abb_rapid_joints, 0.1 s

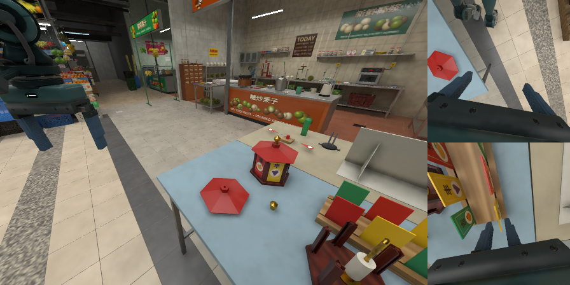R joints -2 113 -26 73 -58 73 -64, 322 -664 174, 0 0 -100, 60 -80 0, 26. L joints 134 55 -105 97 -62 109 -137, 409 292 373, -1 0 -100, 0 100 0, 110. Torso joints 373. Base. Camera 120 -5 527, 87 -4 -48, -5 -100 0
T_ROB_R: MoveAbsJ [-1.9,113.1,-25.9,72.9,-58.1,72.8,-64.3], vmax, fine, tool0;
T_ROB_R: g_MoveTo 25.7;
T_ROB_L: MoveAbsJ [134.1,55.0,-105.0,97.0,-62.1,108.6,-136.7], vmax, fine, tool0;
T_ROB_L: g_MoveTo 110.0;
Set_torso [372.7];
Set_base [0.0,0.0,0.0];

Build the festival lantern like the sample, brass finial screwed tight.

T_ROB_R: MoveAbsJ [-1.4,111.5,-27.4,73.5,-58.9,70.7,-64.8], vmax, fine, tool0;
T_ROB_R: g_MoveTo 17.7;
T_ROB_L: MoveAbsJ [134.1,54.9,-105.0,97.0,-62.1,108.6,-136.7], vmax, fine, tool0;
